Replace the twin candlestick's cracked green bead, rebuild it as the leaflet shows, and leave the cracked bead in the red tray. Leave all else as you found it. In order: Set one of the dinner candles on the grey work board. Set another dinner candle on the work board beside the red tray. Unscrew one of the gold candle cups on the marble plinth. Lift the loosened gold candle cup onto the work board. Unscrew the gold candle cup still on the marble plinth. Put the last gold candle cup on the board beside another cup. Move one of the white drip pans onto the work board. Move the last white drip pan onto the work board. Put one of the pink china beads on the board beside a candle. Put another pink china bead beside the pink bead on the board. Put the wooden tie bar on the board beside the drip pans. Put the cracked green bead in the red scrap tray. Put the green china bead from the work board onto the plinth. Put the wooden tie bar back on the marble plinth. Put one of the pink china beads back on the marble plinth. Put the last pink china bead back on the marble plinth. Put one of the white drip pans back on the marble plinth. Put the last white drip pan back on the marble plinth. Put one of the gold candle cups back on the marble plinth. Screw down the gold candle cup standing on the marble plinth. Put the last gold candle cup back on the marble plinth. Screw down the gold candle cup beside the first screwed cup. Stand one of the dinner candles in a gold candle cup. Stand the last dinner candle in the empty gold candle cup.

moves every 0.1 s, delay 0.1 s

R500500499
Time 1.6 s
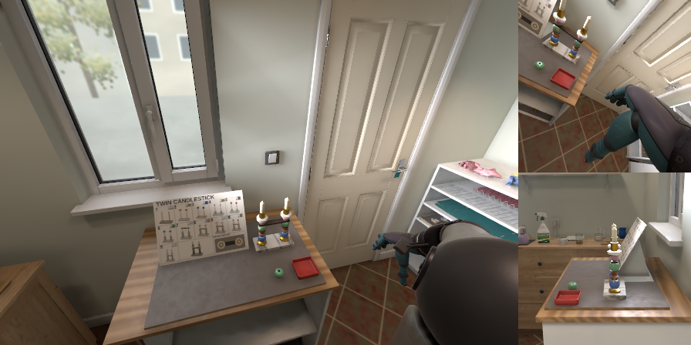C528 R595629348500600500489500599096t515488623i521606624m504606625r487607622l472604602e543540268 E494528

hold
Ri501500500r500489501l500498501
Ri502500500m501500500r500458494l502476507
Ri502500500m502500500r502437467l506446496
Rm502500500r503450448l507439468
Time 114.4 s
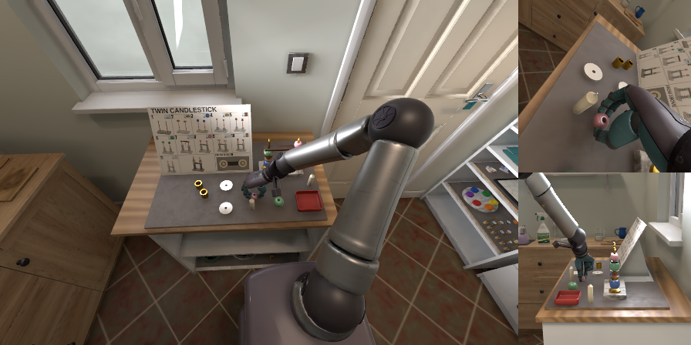C552 R495679358500600500401500512028t515524624i524567626m506567625r490543556l478542551e564560320 E496552

R524458511500505500500r500497503l501498505
R538450520500509500500t500495500i500506500m500506500r500498506l500499504
R546446527500512500500i500501500r500499504l501498504
R550446533500514500500l500499504
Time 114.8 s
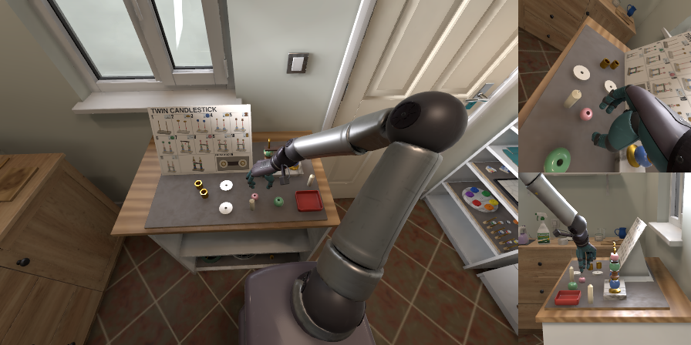C552 R503664363500600500402500519045t515517624i524577626m506577626r490540560l478540555e564551311 E496552

R551447538500515500500m501499500r500500502l501499504
R551449542500516500500r500500502
R550451545500516500500r500500502
R549453548500516500500r500500502l500500501
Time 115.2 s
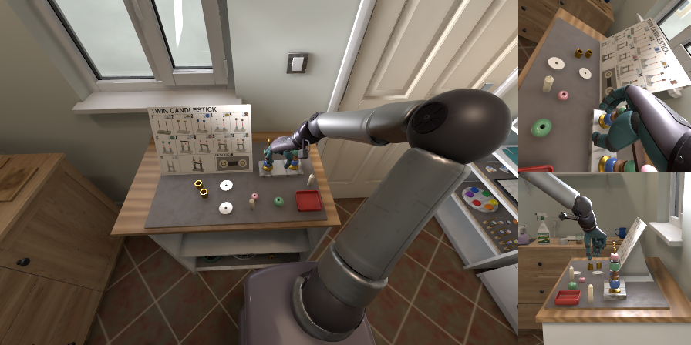C552 R521646377500600500407500536044t515517624i524577626m507576625r490540563l479539559e564544300 E496552

R548456549500515500500r500500502
R542466546500512500500r500500502
R534477539500509500500
R521488525
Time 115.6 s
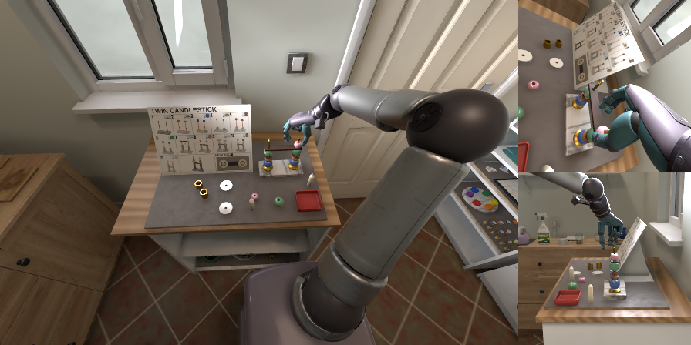C552 R536632393499600500414500551044t515517624i524577626m507576625r490540566l479539560e565545301 E496552

hold
hold
hold
hold
R500508500
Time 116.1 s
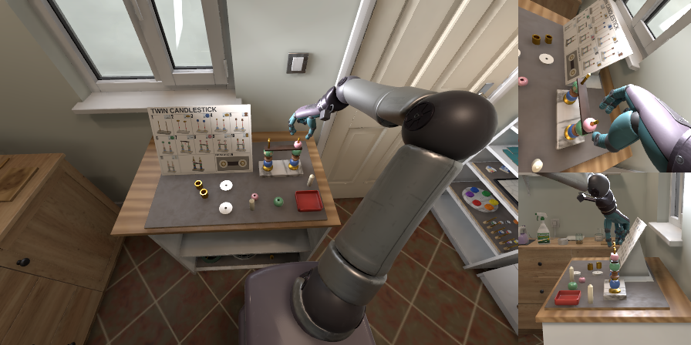C552 R540630398500600500416500554044t515517624i524577626m507576625r490540566l479539560e566547304 E496552

R500518500
R500528500
R500532500
R500527499
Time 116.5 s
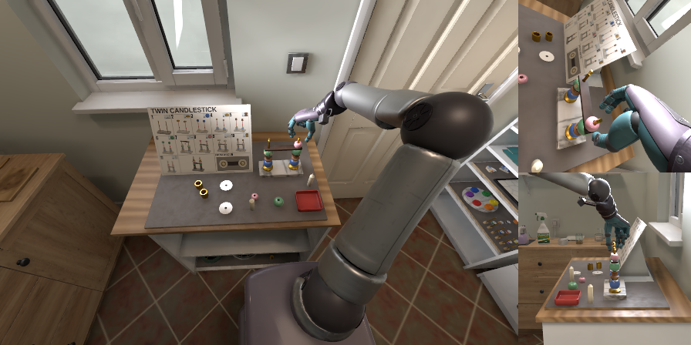C552 R540635398500600500416500554044t515517624i524577626m507576625r490540566l479539560e567549306 E496552

R500518499t500506500i500493500m500494500
R500509499t500512500i500487500m500488500
Ri499487500m500487500
Rt500510500i499493499m500494499
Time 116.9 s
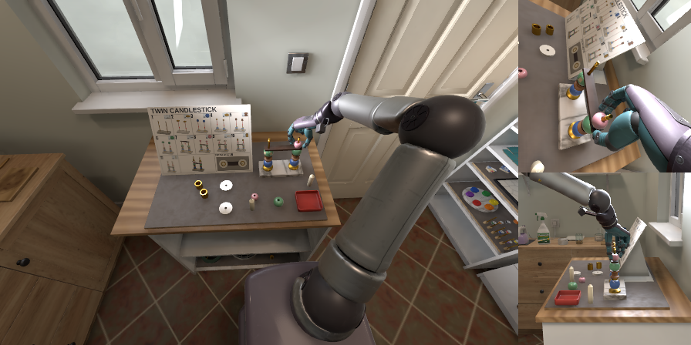C552 R540643398500600500416500554033t515522624i524570626m507570626r490540566l479539560e568551308 E496552

Rt500500499i499497499m500499499
Rt501511497i499493498m499495498r500500499l500500499
Rt502521493i498488496m499490496r500500497l501500497
Rt503528490i498484495m499487494
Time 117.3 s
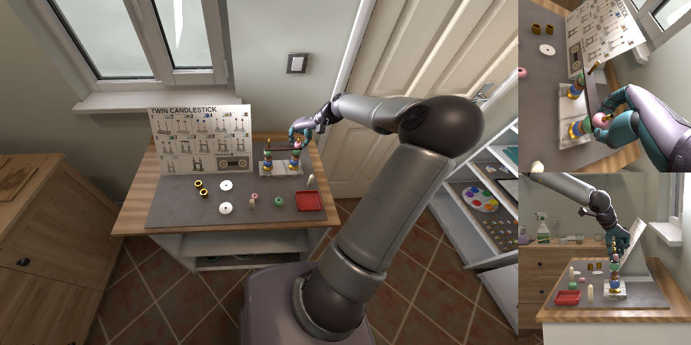C552 R540643398500600500416500554026t515525624i524566626m506566625r490540566l479539559e568551308 E496552

Rr500500497l501501497
R500497499t503527491m500487495r500500497l501500497
R500493499l500500498
R500485499i497484495r500500497l500500498
